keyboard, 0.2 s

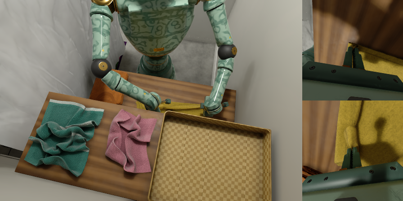R -15 1142 410, 3 98 18, 37 16 -91, 3. L 300 1167 422, 6 95 31, -12 32 -94, 5. Base. Camera 1202, -2 93 37, 100 3 0

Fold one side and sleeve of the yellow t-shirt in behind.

R> d2 r17 w14 k3 e4 j1 x1 L> d1 r5 w5 k4 j1 z2
